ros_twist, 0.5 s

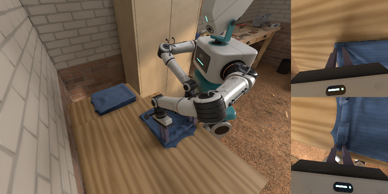R 185 164 47, -15 25 -96, 48 -83 -29, 22. L 386 286 47, -15 26 -95, 48 -82 -30, 22. Base. Camera 488 737 743, 1 -78 -63, -100 3 -5

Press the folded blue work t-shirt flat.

right_twist: {linear: {x: -0.010, y: 0.018, z: -0.013}, angular: {x: 0.07, y: 0.03, z: 0.00}}
right_gripper: {position: 0.022}
left_twist: {linear: {x: -0.010, y: 0.018, z: -0.013}, angular: {x: 0.06, y: 0.05, z: 0.00}}
left_gripper: {position: 0.022}
cmd_vel: {linear: {x: 0.000, y: 0.000}, angular: {z: 0.000}}
